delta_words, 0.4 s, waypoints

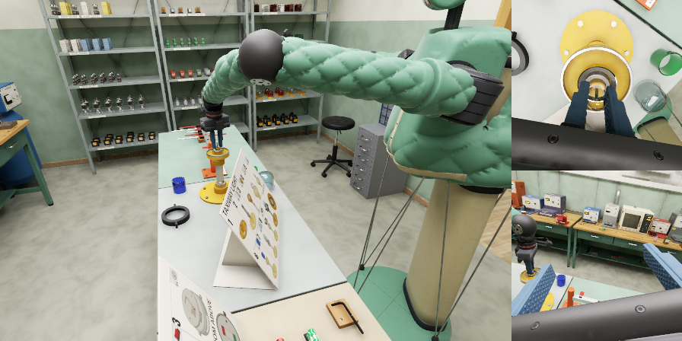R 31 145 1520, -90 7 -43, -42 -37 83, 110. L -172 460 1129, 0 100 0, 83 0 56, 20. Base. Camera 1474, -1 46 89, 100 2 0

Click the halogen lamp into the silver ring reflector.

R right 1 L up 2 tipaway 0 open 22 B500500500
